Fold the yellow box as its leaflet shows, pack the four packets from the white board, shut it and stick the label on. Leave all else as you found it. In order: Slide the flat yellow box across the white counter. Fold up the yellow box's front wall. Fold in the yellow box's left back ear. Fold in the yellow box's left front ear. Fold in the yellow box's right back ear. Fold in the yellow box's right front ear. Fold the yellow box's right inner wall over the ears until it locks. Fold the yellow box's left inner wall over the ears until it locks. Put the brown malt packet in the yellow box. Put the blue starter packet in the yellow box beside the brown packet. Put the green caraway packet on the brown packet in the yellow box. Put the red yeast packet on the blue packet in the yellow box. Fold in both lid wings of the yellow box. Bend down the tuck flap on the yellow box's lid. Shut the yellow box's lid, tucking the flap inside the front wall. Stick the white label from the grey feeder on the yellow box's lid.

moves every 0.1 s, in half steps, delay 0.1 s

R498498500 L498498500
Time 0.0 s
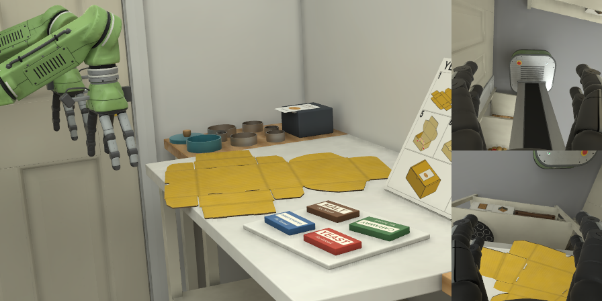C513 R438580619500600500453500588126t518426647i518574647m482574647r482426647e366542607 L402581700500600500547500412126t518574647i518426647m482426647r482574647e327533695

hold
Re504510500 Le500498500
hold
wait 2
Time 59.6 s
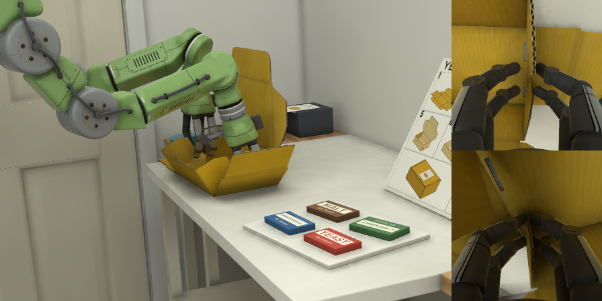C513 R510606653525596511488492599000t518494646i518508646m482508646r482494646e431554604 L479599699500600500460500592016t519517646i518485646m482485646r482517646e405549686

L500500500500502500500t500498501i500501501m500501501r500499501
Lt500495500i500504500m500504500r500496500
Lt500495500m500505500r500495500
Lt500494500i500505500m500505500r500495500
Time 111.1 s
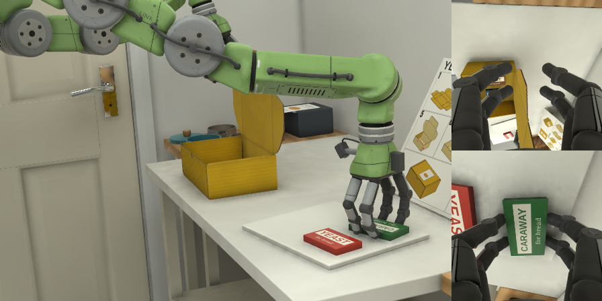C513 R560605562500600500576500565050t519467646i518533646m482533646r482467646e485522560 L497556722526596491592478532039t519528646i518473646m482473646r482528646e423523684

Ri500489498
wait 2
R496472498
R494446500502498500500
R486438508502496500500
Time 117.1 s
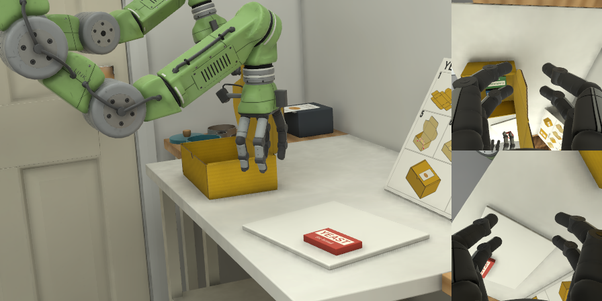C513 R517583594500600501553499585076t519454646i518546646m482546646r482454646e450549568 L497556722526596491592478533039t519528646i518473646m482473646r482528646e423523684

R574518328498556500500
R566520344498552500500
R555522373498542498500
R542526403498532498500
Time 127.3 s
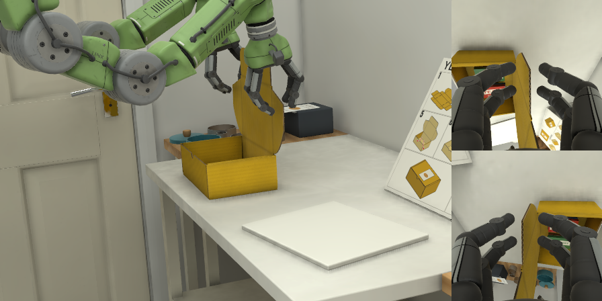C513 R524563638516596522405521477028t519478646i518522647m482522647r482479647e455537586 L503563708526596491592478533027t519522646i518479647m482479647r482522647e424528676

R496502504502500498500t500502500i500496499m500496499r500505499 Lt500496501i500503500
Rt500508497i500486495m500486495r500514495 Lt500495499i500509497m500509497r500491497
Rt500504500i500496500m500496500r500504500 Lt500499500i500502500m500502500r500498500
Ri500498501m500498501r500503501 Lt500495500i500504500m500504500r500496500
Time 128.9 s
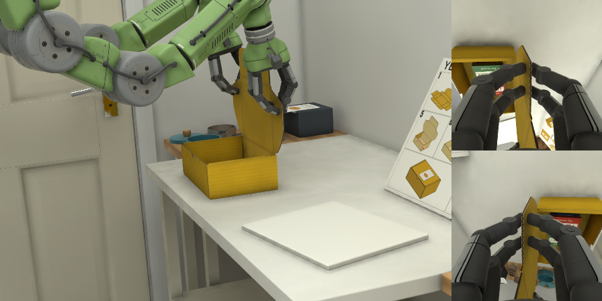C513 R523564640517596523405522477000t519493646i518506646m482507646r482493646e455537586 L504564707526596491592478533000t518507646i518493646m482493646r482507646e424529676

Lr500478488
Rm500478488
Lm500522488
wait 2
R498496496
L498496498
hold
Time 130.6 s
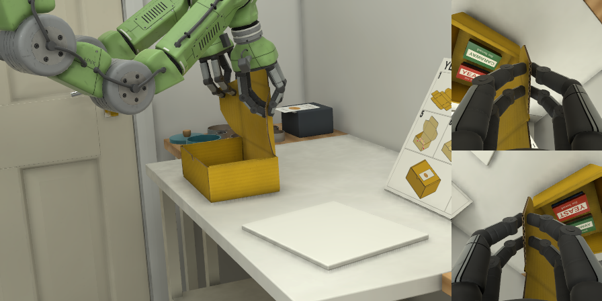C513 R517563633522596515409515540000t519493646i518506646m482507646r482494646e449542584 L498563696527596502551484584000t518507646i518494646m482493646r482506646e417536666

R481504476518572506500 L489506442484428494500
R483504476520572504500 L491506438480426490500
R483504476524572503500 L493506438478426487500
R479506476528564495500 L489508440480434480500
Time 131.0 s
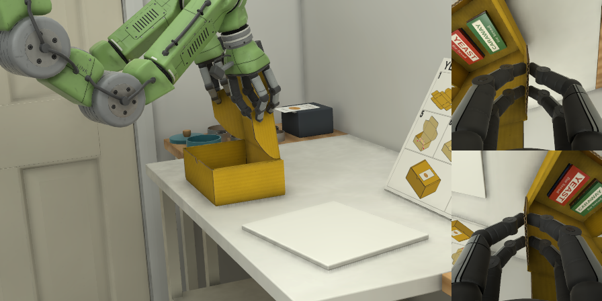C513 R514565628527595515441504581000t519493646i518506646m482508646r482494646e444547580 L496565684530595504501495600000t518506646i518493646m482493646r482506646e412543660

R473512477530554485500 L481514444483444472500
R459528475531540467500 L465528449495458456500
R449540473531528449500 L453540455507468442500
R447546477527514441500t500515492r500521488 L449548467513484438500
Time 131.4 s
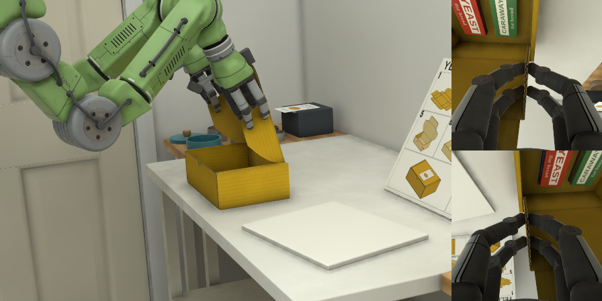C513 R509569623548585522471491595000t519494646i518507646m482508646r482495646e423559566 L492569674550586512465507593000t518506646i518493646m482493646r482506645e389555653

R456546483521502444500 L456550479517498442500
R466550487517496444500 L464552489521506446500
R476554487511490442500m500475486r500521489 L470558495527512447500m500524487r500480489
R478554487505486444500 L472558499531514451500
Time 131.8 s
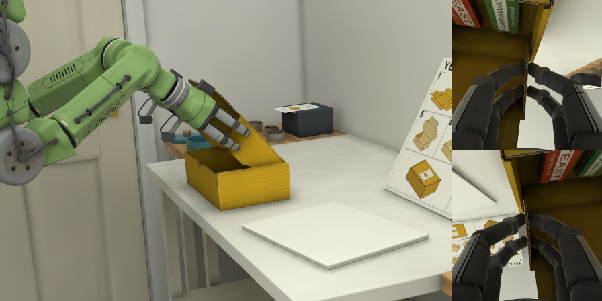C513 R501578620577556531469490595000t519494646i518507646m482508646r482495646e400559543 L484578670579557522467509594000t518506646i518493646m482492646r482505645e356556649

R482538492501488462500 L480540498523510467500
L490520498
R498504502500498496500
L500504500
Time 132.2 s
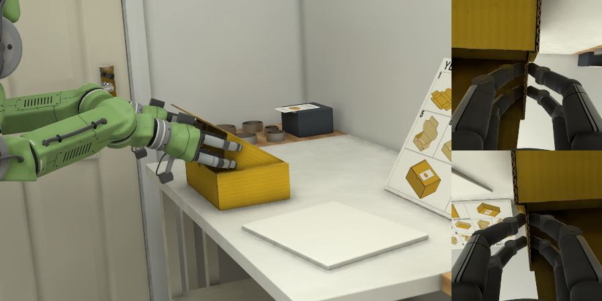C513 R498583618585538536462497592000t519494646i518507646m482508646r482495646e395558537 L481583670590538524474502596000t518506646i518493646m482493646r482506645e349554648

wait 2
Rt500512494i500481490m500480489r500518491 Lt500488494i500519491m500519490r500483492
Rt500504498i500493497m500492497r500507497 Lt500495498i500508497m500508497r500493497
Rt500499500i500501500m500501500r500499500 Lt500501500i500499500m500499500r500501500
Rt500499500i500501500m500501500 Lt500501500m500499500
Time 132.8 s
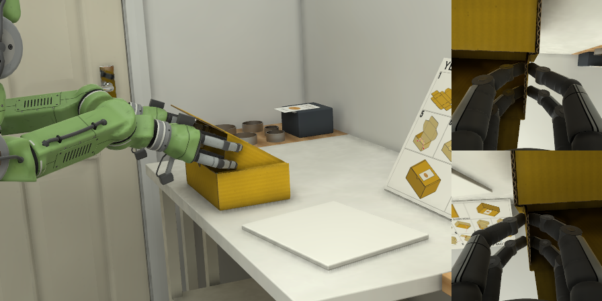C513 R498584619585537537462497592000t519493646i518507646m482508646r482494646e395558537 L481583670590538524474502596000t518506646i518493647m482492647r482506646e349555648

Rt500499500i500502500m500502500r500499500 Lt500501500i500498500m500498500r500501500
Rt500498500i500502500m500502500r500499500 Lt500502499i500498499m500498499r500502499
Rt500496500i500505500m500505500r500495500 Lt500505500i500495500m500495500r500505500
Rt500490500i500508500m500508500r500489499 Lt500510500i500491500m500492500r500510500
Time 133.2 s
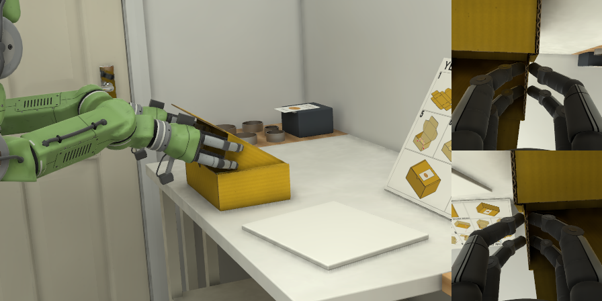C513 R498583619585537537462497592004t519490646i518510646m482511647r482491647e395558537 L481584670590538524474502596004t518510646i518490646m482490646r482509646e349555648

Rt500491500i500508500r500489499 Lt500508500m500493500r500508501
Rt500495500r500494500 Lm500495500
R496498496m500503500 L496498500i500497500r500503500
R470488485498498498500t500498500i500504500m500504500r500498500 L474490495502502500500t500506500i500493500m500493500r500507500
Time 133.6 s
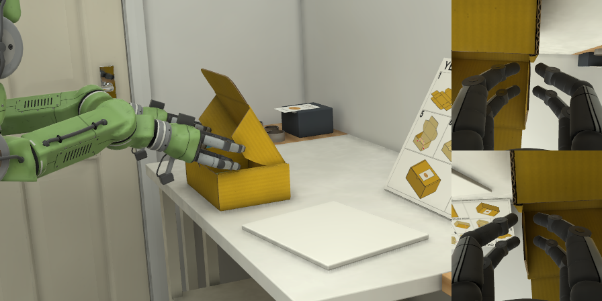C513 R498584619585538537462497592021t519481646i518518646m482518647r482481646e395558537 L481584670590538524474502596020t518518646i518482646m482482647r482517646e348554648

R443476469494496500500r500498500 L448480489504504500500t500503501i500497500m500497500r500504500
R457470453486494510500t500492500i500508500m500508500r500492500 L435468477512506502500t500507500i500493500m500493500r500507500
R489466444477492525500t500488500i500512500m500512500r500488500 L437460469522508506500t500510500i500489500m500489500r500511500
R513468444469488533500t500484500i500516500m500516500r500484500 L451458467534510509500t500511500i500488500m500488500r500512500
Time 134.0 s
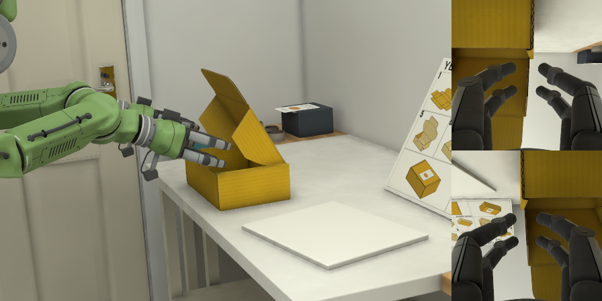C513 R491579611582544536459502591032t519475646i518524646m482524647r482476647e388554532 L471579667590538523477496597033t518525646i518476646m482476647r482524646e337548651

R525476447465482537500t500483500i500518500m500518500r500482500 L469460467546514511500
R533482449463478539500t500483500i500518500m500518500r500481500 L481460466552518511500
R543488459459470533500t500483500i500519500m500518500r500481500 L489456464558518513500
R553494473455460523500t500483500i500518500m500518499r500482500 L495452462566520515500
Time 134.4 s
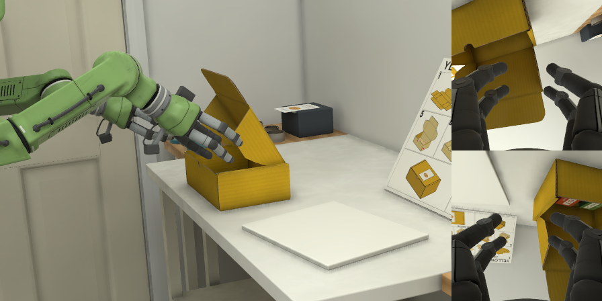C513 R495575600562571532445512583075t519454647i518545647m482545647r482455647e395558549 L464570659590537525489462592052t518534647i518466646m482466647r482534646e335545667

R568496490450446513500t500488500i500513500m500513499 L503452458572522516500
R584498506446432509500 L507454456574522518500
R596500520444424507500m500503500 L511458458574522516500
R603500530444420505500 L513460460572522516500
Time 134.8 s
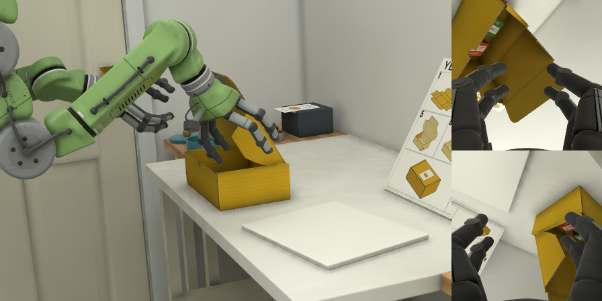C513 R510575599543587525416529545105t519440647i518560647m482560646r482440647e424558562 L464560651590533530509421561052t518534647i518466646m482466647r482534646e347548676

R599498536448420503500r500499500 L511464462570522516500
R589500540452424503500 L509464462568520516500
R579502544458424503500 L505474472550514511500
R571506552464422501500 L500486486522508506500
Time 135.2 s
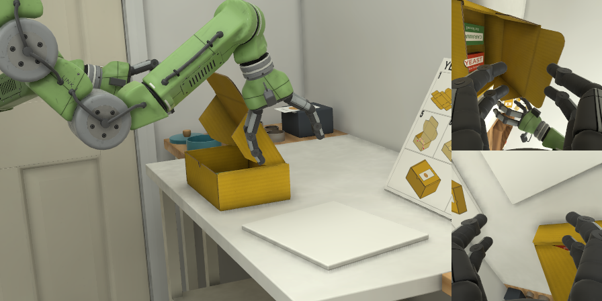C513 R528576605530594513406532489105t519439647i518561647m482561647r482440647e444550571 L467554644591528531524405519052t518534647i518466646m482466647r482534646e354550676

R563512563470418499500
R558518575474412499500 L498498500500500500500
R548522579476408499500 L498500500
R536528579480410498500
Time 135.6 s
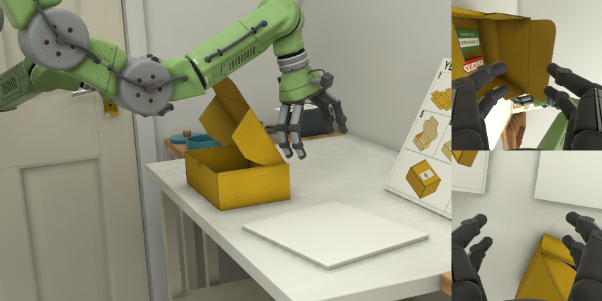C513 R543579620522597506436519426105t519439647i518561647m482561647r482439647e464535584 L467552642591528531526404508052t518534647i518466646m482466647r482534646e356550676

R516532574486416498500
R491536564490424498500
R467546561494432498500
R449560563496436498500
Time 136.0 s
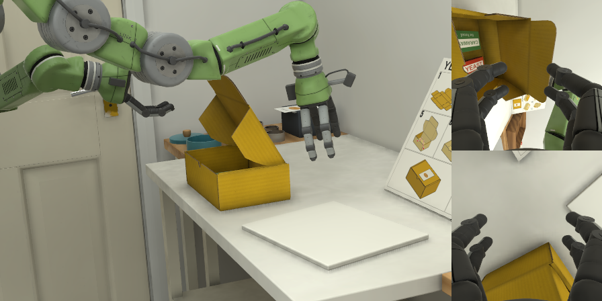C513 R546586635518598507488509401105t519439647i518561647m482561647r482439647e467530591 L467552643591528531526404508052t518534647i518466646m482466647r482534646e356550676

R443566563498440498500
R443564561498444498500
R459548545500460500500
R480522520502482500500
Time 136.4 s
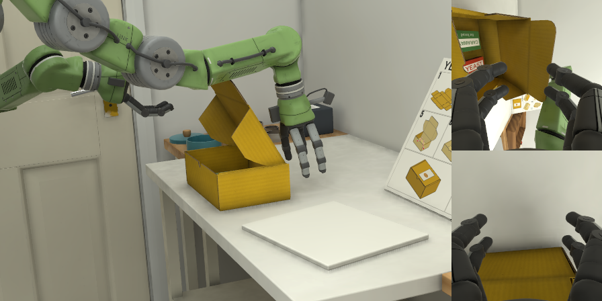C513 R534599648515598511530506405105t519439647i518561647m482561647r482439647e463532596 L467552642591528531526404508052t518534647i518466646m482466647r482534646e356550676

R494504502502496500500
hold
hold
R496500500 L518480510496500510500
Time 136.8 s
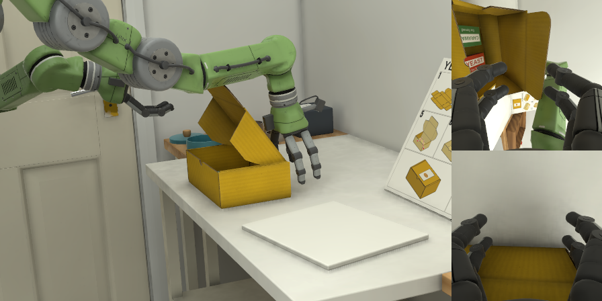C513 R533600650514598512534507406105t519439647i518561647m482561647r482439647e463533595 L467552643591528531526404508052t518534647i518466646m482466647r482534646e356550676

R488504504 L549448527493498524500m500501500
R482506506 L565440535491500524500t500499500i500502500m500502500r500498500
R482508504 L565462533492502516500t500493499i500511498m500511498r500490499
R486506504 L557498525496500508500t500497500i500502500m500503500r500498500
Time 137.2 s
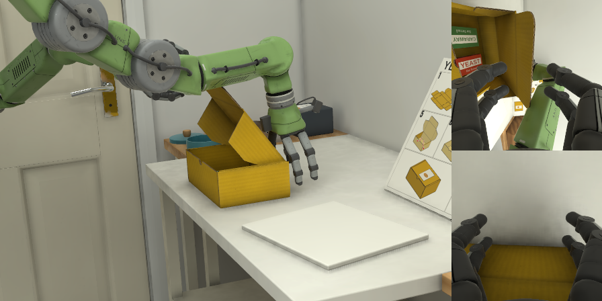C513 R531601651514598513534507406105t519439647i518561647m482561647r482439647e461534596 L477544648586541529539409513051t518533646i518467646m482467647r482533646e363553660

L546528519t500494500i500505500m500506500r500495500
L534540513i500503501r500496501
L526534509t500496500m500504500
L514520504t500496500i500504500m500504500r500496500
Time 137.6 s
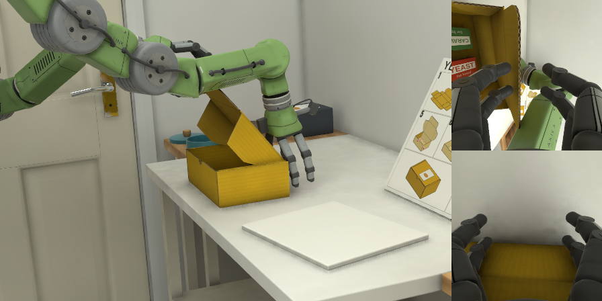C513 R530602652514598513533507406105t519439647i518561647m482561647r482439647e460534596 L487549652585544529541410514037t518526646i518473646m482474646r482527647e367555656

L504508500t500496500i500505500m500504500r500495500
Lt500498500i500504499m500504499r500495499
L498500498t500489497i500517495m500517495r500482495
Lt500483494i500525490m500525490r500475490
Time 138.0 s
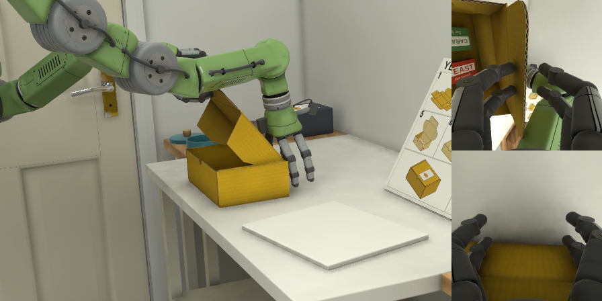C513 R530602652514598513534507406105t519439647i518561647m482561647r482439647e460534596 L488551653585544529541410514028t518522646i518478646m482478646r482521646e367555656

Lt500479491i500530486m500531486r500471486
Lm500525487
Lt500487494i500523488m500526486r500478489
hold
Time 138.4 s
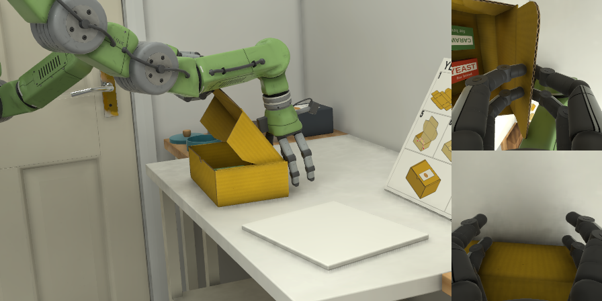C513 R530602652514598513533508406105t519439647i518561647m482561647r482439647e461534596 L488552653585544529542410514000t518508641i518492641m482490643r482506641e368555656

hold
Li500523487m500526485r500479488
Lt500488494
hold
hold
Rr500501500
L498494498
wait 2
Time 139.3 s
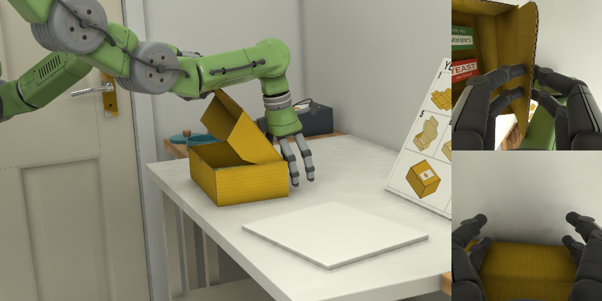C513 R530602652514598513533508406105t519439647i518561647m482561647r482439647e461534596 L488551652585544529542410514000t518507642i518492643m482490643r482505642e368555655

L480514494509498476500
L462536489517498456500
L454554483517502452500
L462560485515504456500m500524486r500477485
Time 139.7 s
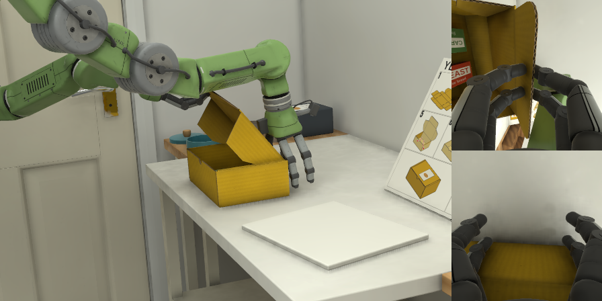C513 R530602652514598513533507406105t519439647i518561647m482561647r482440647e461534596 L483556651592521533520402507000t518508643i518492642m482491643r482506642e356554663

L480568488513502464500
L498572494509502474500
Rr500498499 L518568502506502486500
L532560509m500521488
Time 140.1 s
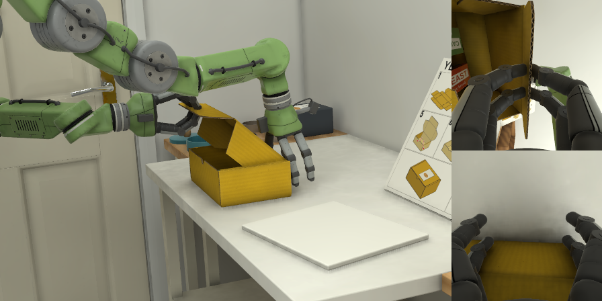C513 R530602652514598512533507406105t519439647i518561647m482561647r482441647e461534596 L481568650595500532500400501000t518506641i518493642m482493643r482506641e355556665

Rr500497499 L524540507r500478489
L508530504500500506500t500492497i500522487m500521487r500479491
R494500498r500497499 L498522500500498508500t500497500i500520489m500519489r500483494
Rr500496499 L494518500500498512500t500498500i500514492m500514492r500488496
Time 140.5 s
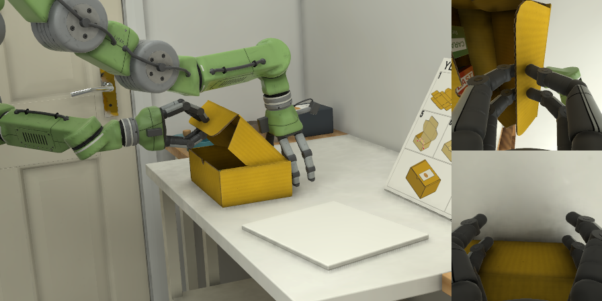C513 R530602652514598512533507406105t519439647i518561647m482561647r482441647e461534596 L483572651595499532499400501000t518505641i518491644m482491645r482507641e356557663

L490514498498498514500t500499500i500505498m500505498r500496499
Rr500496499 L488508498498498514500t500500499i500501499m500500499r500499500
L484500496496498516500t500501499i500500499m500500499r500501500
L480494496494500520500t500500499i500502499m500501499r500499500
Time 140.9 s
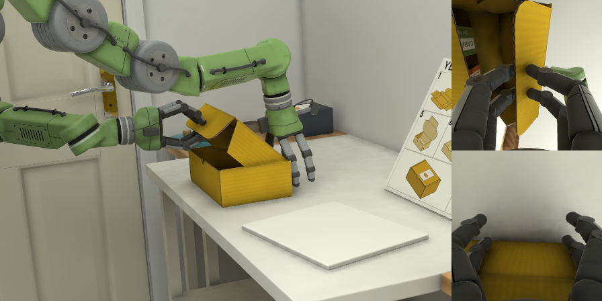C513 R530602652514598512533507406105t519439647i518561647m482561647r482439646e461534596 L481573650594507532507400503001t518506641i518489645m482489645r482508640e355556665

L480486496493500526500i500501499m500500499r500501500
L482482496491498532500t500502501i500498500m500497500r500503501
L486474494487498542500t500512504i500488501m500487501r500512504
L488466496483500550500t500512504i500491501m500492501r500509503
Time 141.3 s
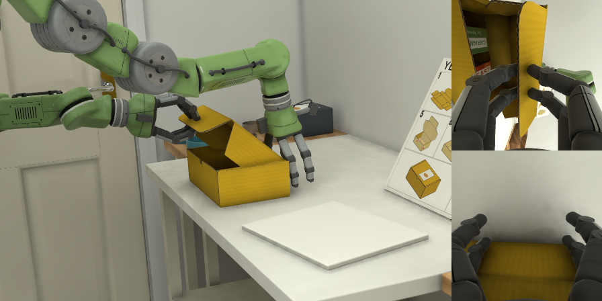C513 R530602652514598512533507406105t519439647i518561647m482561647r482437646e461534596 L478570649590531532529405510009t518511642i518486645m482486645r482512642e354554666

L492460496481500556500t500517504i500489501m500490501r500513503
Rr500501500 L494458494479500560500t500507502i500495501m500496501r500507503
L496458492477502565500t500508501i500492501m500491501r500511502
Rr500501501 L496460494479502560500r500507502
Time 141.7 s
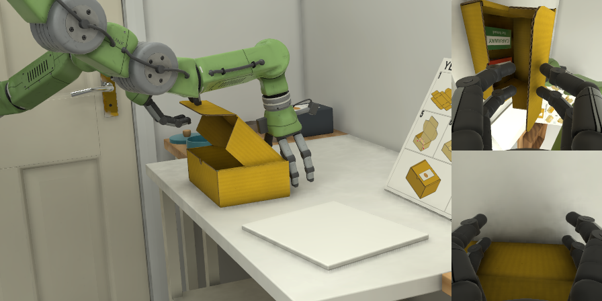C513 R530602652514598513533507406105t519439647i518561647m482561647r482438646e461534596 L476562649569569524565427523033t518525646i518476646m482476647r482524646e368554656

L498472496487500538500
Rr500501501 L498490498494500516500
Rr500501500
L496500500i500499500
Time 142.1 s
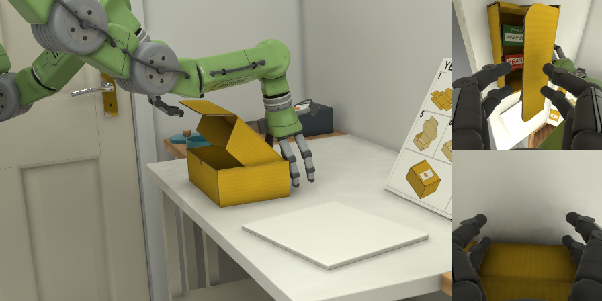C513 R530602652514598513533507406105t519439647i518561647m482561647r482439647e460534596 L475559648556581518577441526041t518528646i518472646m482471647r482529647e378551652

L498496502498500504500
R498500500 L508478512487502526500
R498500504500502500500 L519458524475506545500
R498500506 L537466525477506537500
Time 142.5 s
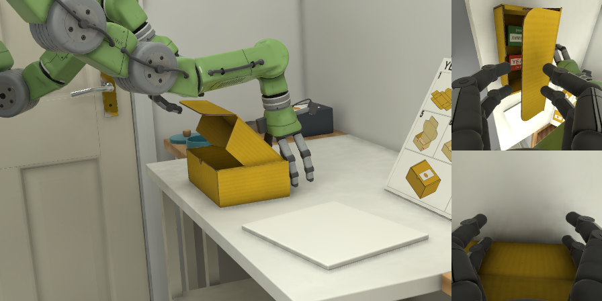C513 R529602652514598512533507406105t519439647i518561647m482561647r482439647e461534596 L477556650542590510586457529041t518528646i518471646m482471647r482529647e389545650

R496498506500502500500 L544498521
L526526511506500482500
L502536502517500454500
L488538494519500446500
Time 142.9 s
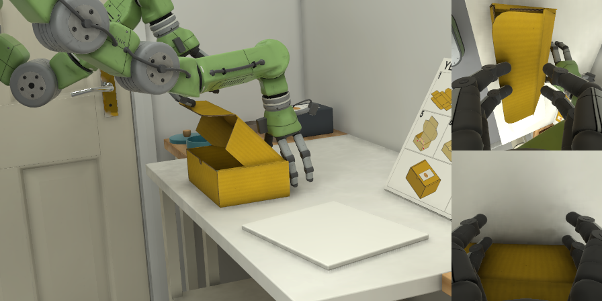C513 R529603653514598512532507406105t519439647i518561647m482561647r482439647e460534596 L483559654548587510583451527041t518528646i518472646m482471647r482529647e390549651

L490540494515500452500
L504542498509500468500
L516542504504500484500i500498501
L516530504
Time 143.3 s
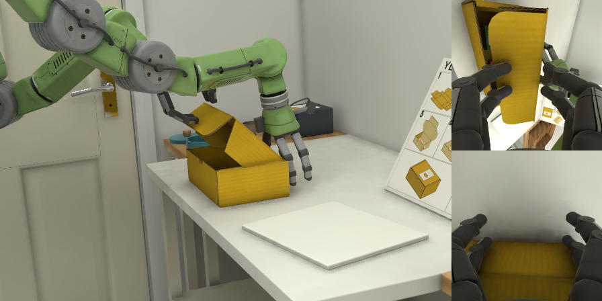C513 R529602653514598512532507406105t519439647i518561647m482561647r482439647e461534597 L484566654567573516569432523041t518528646i518472646m482471647r482529647e374556652

L508514500500502496500
hold
Lt500501501i500498501
hold
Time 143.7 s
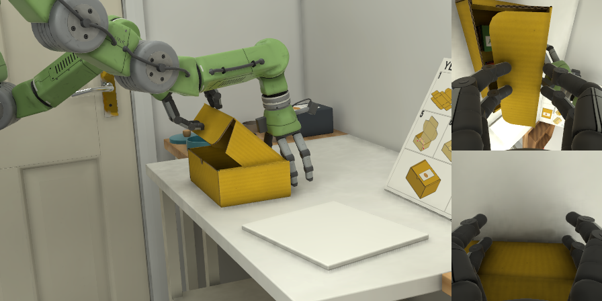C513 R529602653514598512532507406105t519439647i518561647m482561647r482439647e461534597 L485568654568572516568431523041t518529646i518472646m482471647r482529647e373556652

L504510500502500494500
L512520502504500490500
L516524504500500504500
L520522506493500524500
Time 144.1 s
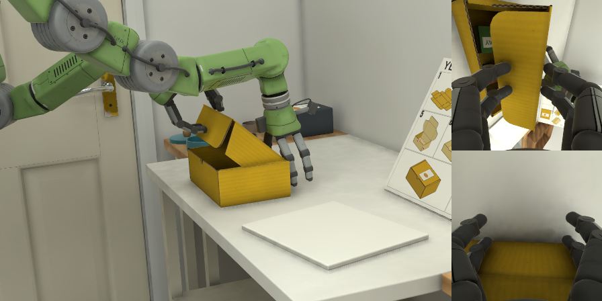C513 R529602653514598512532507406105t519439647i518561647m482561647r482439647e461534597 L487571655569571516568430522043t518529647i518471646m482471647r482529647e373557652

L522518507487500538500i500498502
L522516506485502544500
L516516504485502540500i500500501
L510516502489500528500i500501500
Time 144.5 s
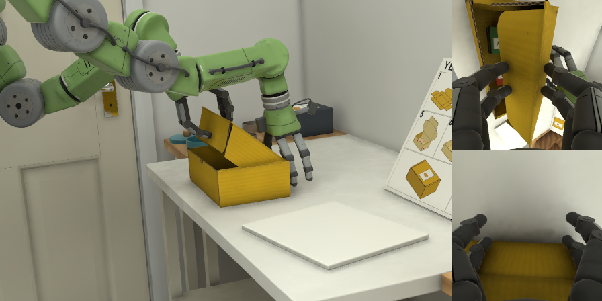C513 R529602653514598512532507406105t519439647i518561647m482561647r482439647e461534597 L491575656546589508584454527046t518530647i518468648m482470647r482529647e393554651

L498520498498500506500t500499499i500502499
L488524496506500484500
L482526492507500476500i500503499m500502500
Rr500501500 L478526491506500482500
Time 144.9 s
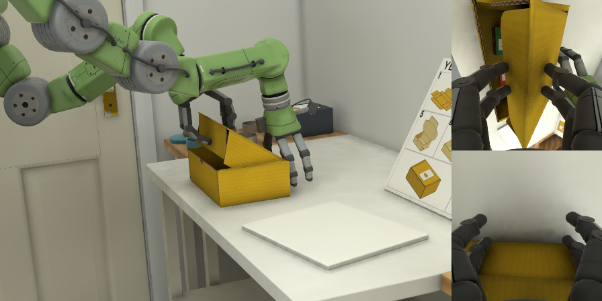C513 R529602653514598512532507406105t519439647i518561647m482561647r482439647e461534597 L490579656549586509582450527046t518531646i518468647m482470647r482530647e388556651

L476524491502498504500t500499500i500503499r500498499
L476522491497498526500t500494499i500508498m500507498r500491498
L478524491493496544500t500491498i500510498m500510498r500487497
Rr500499500 L480526490493496554500i500509498m500509498
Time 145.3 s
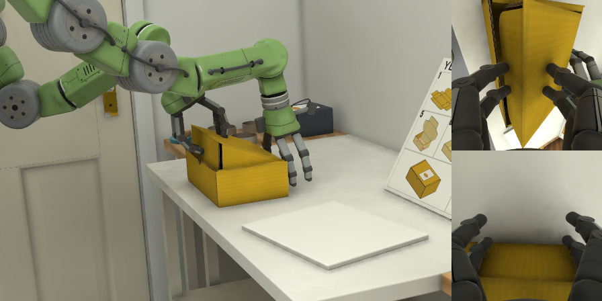C513 R529602653514598512532507406105t519439647i518561647m482561647r482440647e460534597 L485584654537593509588462529043t518530646i518471646m482471646r482531647e390555651

L482530490491498548500
L484532492491498536500t500496500i500508498m500508498r500488498
L488522494492500520500t500504502i500495501m500495501r500502501
L494508498498500508500i500493502m500493502r500507502
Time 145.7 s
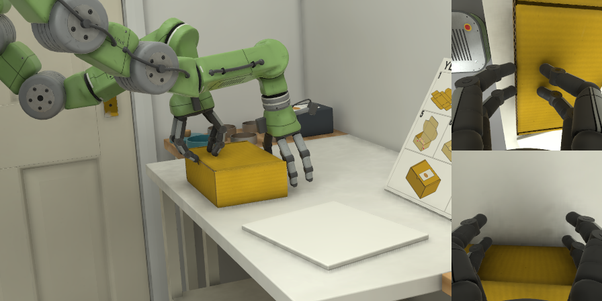C513 R529602653514598512532507406105t519439647i518561647m482561647r482439647e460534596 L481590653511599504594488531031t518525646i518477645m482477645r482523645e401551651

L496502498r500508502
Lt500504500r500508501
R502494500t500502500i500499500m500498500r500502500 L500498500t500498500i500502500m500503500r500502502
R508460502t500508500i500493500m500492500r500508500 L502468500t500495500i500505500m500506500r500497501
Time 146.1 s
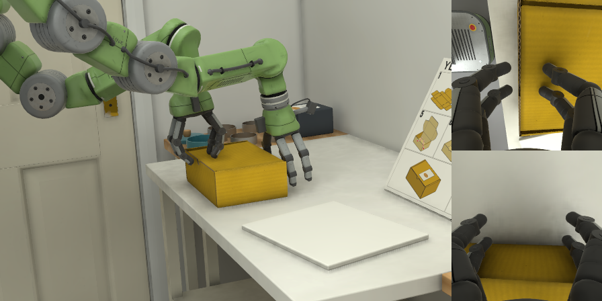C513 R529602653514598512532507406105t519439647i518561647m482561647r482439647e460534597 L481590653510599504594489531042t518529647i518471647m482471647r482527646e401551651

R512418504t500512500i500489500m500488500r500512500 L504432504i500505500
R514394504i500489500m500488500r500512500 L519430528506498488500t500495500i500505500m500506500r500494500
R508394498t500506500i500489500m500488500r500512500 L535454559513496474500t500496500i500505500r500495500
R487412464504500508500t500504500i500489500m500488500r500512500 L548472583519496466500t500491497i500513496m500513496r500487496
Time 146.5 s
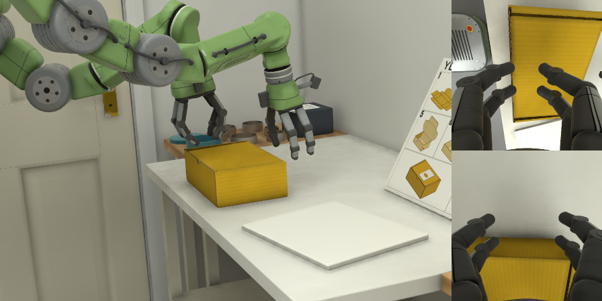C513 R532583654515598513532507406081t519451647i518548647m482547647r482453647e463529598 L485579659518598508593480532028t518521647i518477647m482479647r482522647e403548652

R462434425510498518500t500505500i500489500m500488500r500512500 L554474591521496462500t500499500i500502500m500501500r500498500
R448448397515498524500t500507500i500488500m500488500r500512500 L556476591521494460500i500499501
R443450389517498524500t500508500i500488500m500488500r500512500 L556476589521494460500
R443452389517498524500t500509500i500488500m500488500r500512500 L556476589521494460500
